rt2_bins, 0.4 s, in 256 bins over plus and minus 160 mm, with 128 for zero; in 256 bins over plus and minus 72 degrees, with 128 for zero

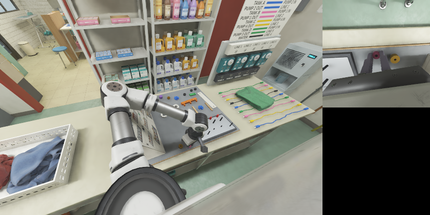R 434 -277 27, 0 0 -100, -16 99 0, 21. Base. Camera 244 -29 630, 64 -24 -73, -36 -93 0

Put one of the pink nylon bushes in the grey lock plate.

0 128 127 147 128 128 128 227 128 128 128
